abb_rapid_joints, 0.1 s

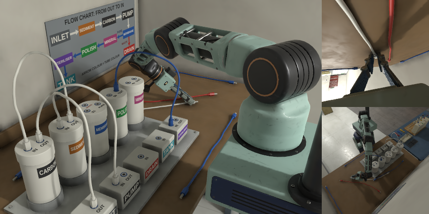R joints 27 89 -19 36 -26 73 -60, 438 -498 11, -55 -49 -68, 67 -74 -1, 14. Torso joints 434. Base. Camera -51 606 626, 43 -77 -48, -87 -50 1
MoveAbsJ [26.9,89.3,-18.9,36.5,-26.4,73.0,-60.5], vmax, fine, tool0;
g_MoveTo 14.4;
Set_torso [434.5];
Set_base [0.0,0.0,0.0];

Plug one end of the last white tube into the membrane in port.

MoveAbsJ [27.0,89.6,-18.7,36.3,-26.1,73.1,-60.7], vmax, fine, tool0;
g_MoveTo 0.3;
